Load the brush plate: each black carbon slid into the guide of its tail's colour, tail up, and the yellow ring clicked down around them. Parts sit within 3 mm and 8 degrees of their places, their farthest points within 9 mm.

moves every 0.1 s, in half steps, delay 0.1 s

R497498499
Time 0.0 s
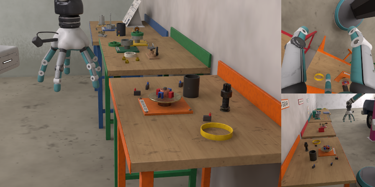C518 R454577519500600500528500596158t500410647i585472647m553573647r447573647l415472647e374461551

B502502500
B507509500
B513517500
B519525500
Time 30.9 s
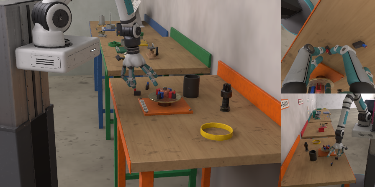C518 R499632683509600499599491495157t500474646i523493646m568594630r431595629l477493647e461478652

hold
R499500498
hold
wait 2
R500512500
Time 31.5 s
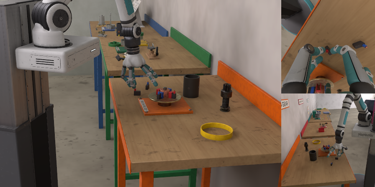C518 R499632683509600499599491495157t500474646i523493646m568594630r431595629l477493647e461478652

R500526500
R500532500
R499530498
R498524497
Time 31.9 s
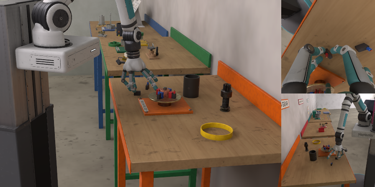C518 R499638683509600499600491495157t500474646i523493646m568594630r431595629l477493647e464481654

R498514497
R499506498
hold
hold
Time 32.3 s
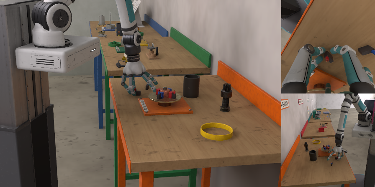C518 R499641683509600499599491495157t500474646i523493646m568594630r431595629l477493647e466484656

Ri494502500l506502500
hold
Ri494502500l506502500
Ri494502500l506502500
Ri494502500l506502500
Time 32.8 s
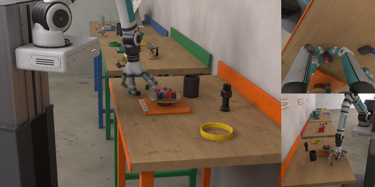C518 R499641683509600499599491495157t500474646i517494647m568594630r431595629l482494647e466484656

Ri494502500l506502500
Ri495502500l506502500
Ri496501500l504501499
Ri493502499l507502498
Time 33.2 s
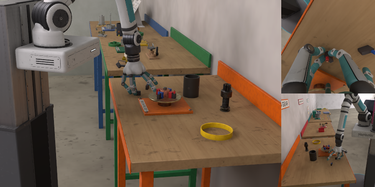C518 R499641683509600499599491495157t500474646i513496648m568594630r431595629l487496648e466484656

Ri491502497l509502496
Ri489502495l511503494
Ri489501494l512502493
Ri491500495
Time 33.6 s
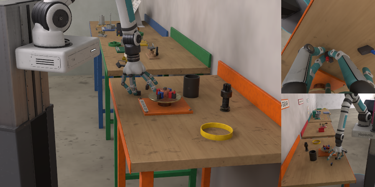C518 R499641683509600499599491495157t500474646i511497648m568594630r431595629l488497648e466484656

R499490498i492498495l513500493
R499478498
R499458496500502500500
R502442489500504500500
